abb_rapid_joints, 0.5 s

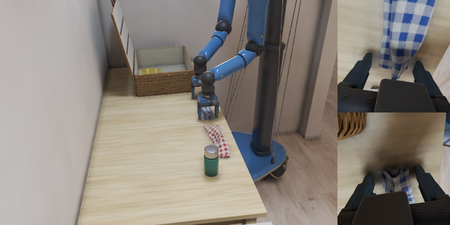R joints -51 11 66 0 -78 141, 336 99 16, -1 0 -100, -100 1 1, 82. L joints 25 -9 89 0 -80 -116, 340 339 16, 0 0 -100, -100 1 0, 82. Torso joints 831. Base. Camera 637 1765 926, -5 -85 -52, -99 10 -6
T_ROB_R: MoveAbsJ [-50.7,10.9,66.4,0.2,-77.5,141.0], vmax, fine, tool0;
T_ROB_R: g_MoveTo 82.3;
T_ROB_L: MoveAbsJ [25.3,-8.8,88.9,-0.1,-80.3,-115.6], vmax, fine, tool0;
T_ROB_L: g_MoveTo 81.7;
Set_torso [830.9];
Set_base [0.0,0.0,0.0];

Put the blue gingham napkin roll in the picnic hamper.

T_ROB_R: MoveAbsJ [-50.7,10.9,66.0,0.2,-77.0,141.1], vmax, fine, tool0;
T_ROB_L: MoveAbsJ [25.2,-8.8,88.5,-0.1,-79.9,-115.5], vmax, fine, tool0;
